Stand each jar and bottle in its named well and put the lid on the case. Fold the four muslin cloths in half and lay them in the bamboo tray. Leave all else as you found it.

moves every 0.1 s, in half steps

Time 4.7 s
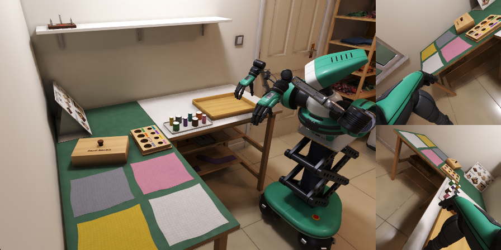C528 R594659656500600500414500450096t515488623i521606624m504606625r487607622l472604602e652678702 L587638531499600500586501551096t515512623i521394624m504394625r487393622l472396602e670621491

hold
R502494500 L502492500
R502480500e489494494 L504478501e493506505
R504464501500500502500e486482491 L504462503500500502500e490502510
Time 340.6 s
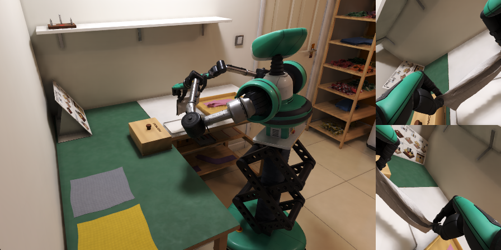C528 R521648662484598513416480551000t513535625i518547624m507545563r490543556l478542551e622631673 L488648621483598513569521430000t513463624i517451625m507455563r490457556l478458551e505639514

B505476423
B505477427
B504478430
B504479435
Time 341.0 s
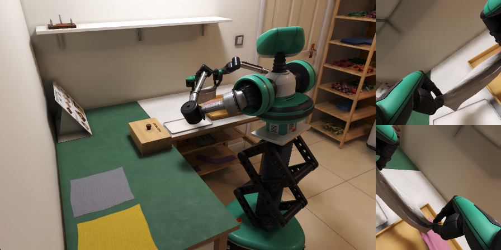C528 R547648686486598515428480566000t513535625i518547624m507545563r490543556l478542551e652631677 L507648652486598516554521419000t512463624i517451625m507455563r490457556l478458551e504639548

B504481440
B504483445
B503485451
B503487458
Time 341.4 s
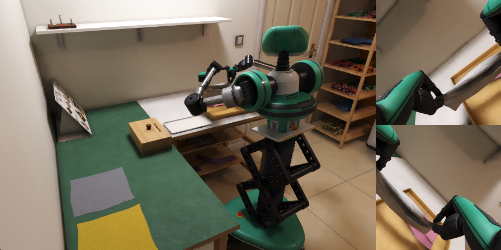C528 R576648703489598518440480578000t513535625i518547624m507545563r490543556l478542551e676631676 L531648677489598518539521410000t512463624i517451625m507455563r490457556l478458551e508639573

B503489464
B503491470
B502493477
B501495485
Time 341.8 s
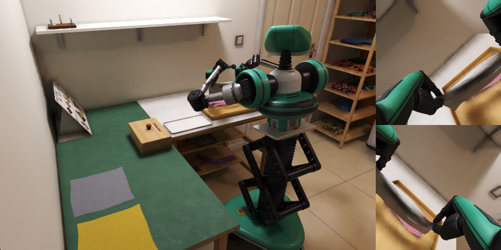C528 R590648710491598518447480582000t512535625i518547624m507545563r490543556l478542551e688631674 L543648687491598519531521407000t512463624i517451625m507455563r490457556l478458551e512639586

B500497492
hold
hold
hold
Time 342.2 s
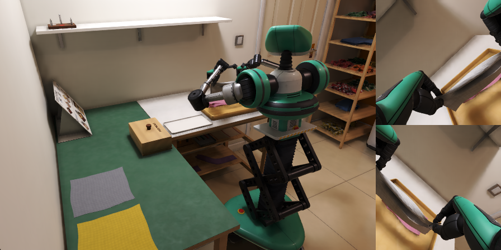C528 R591648710491598519448479583000t512535625i518547624m507545563r490543556l478542551e690631674 L544648687491598519531521407000t512463624i517451625m507455563r490457556l478458551e513639588

hold
hold
hold
hold
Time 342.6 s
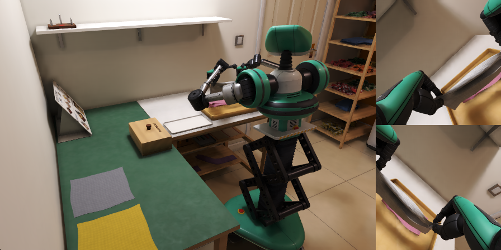C528 R591648710491598519448479583000t512535625i518547624m507545563r490543556l478542551e690631674 L544648687491598519531521407000t512463624i517451625m507455563r490457556l478458551e512639588

hold
hold
hold
hold
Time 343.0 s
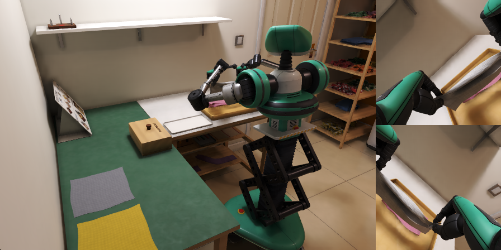C528 R591648710491598519448479583000t512535625i518547624m507545563r490543556l478542551e690631674 L544648687491598519531521407000t512463624i517451625m507455563r490457556l478458551e512639588

hold
hold
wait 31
R502506502 L502506502
R503516505 L503514507
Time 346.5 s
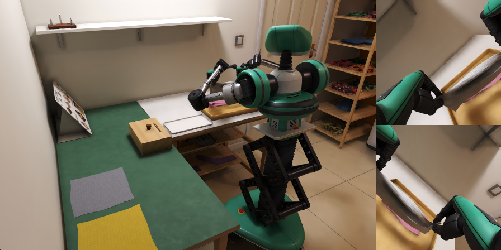C528 R591649710491598519448479583000t512535625i518547624m507545563r490543556l478542551e690631673 L544649688491598519531521407000t512463624i517451625m507455563r490457556l478458551e513639588

R504526509 L504522511
R506532511500502500500 L505528513500502500500
R507536514 L507532516
R507538514 L507534516
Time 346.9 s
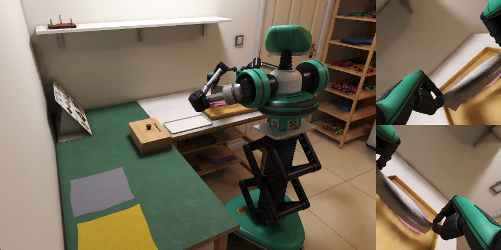C528 R592654712491598519448480583000t512535625i518547624m507545563r490543556l478542551e692633672 L545654690491598519530521407000t512463624i517451625m507455563r490457556l478458551e514641589

R508540512 L505536513500502500500
R506540509 L504538511
R503540507 L501538506
R502540502 L501536504
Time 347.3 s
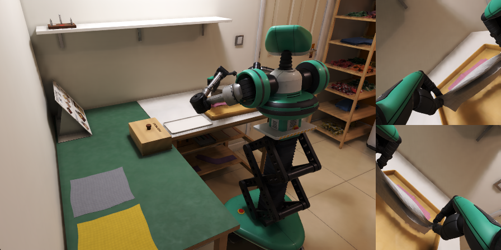C528 R593662714491598519448480583000t512535625i518547624m507545563r490543556l478542551e694636671 L546661693491598519529520407000t512463624i517451625m507455563r490457556l478458551e516644589

R500538500 L500534502
R500534500 L500530500
R500524500 L500522500
R500514500 L500516500
